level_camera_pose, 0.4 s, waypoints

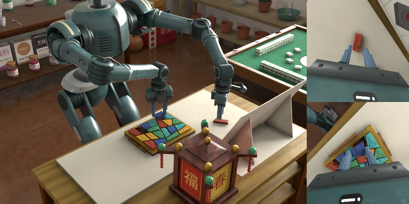R 17 925 1384, 0 100 0, 97 0 25, 41. L 286 933 1383, 0 100 0, -31 0 -95, 35. Base. Camera 991, 0 53 85, 100 1 0
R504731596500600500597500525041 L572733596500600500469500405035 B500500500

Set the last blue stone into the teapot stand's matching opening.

R505732598500600501596500529036 L573734596500600500472500404035
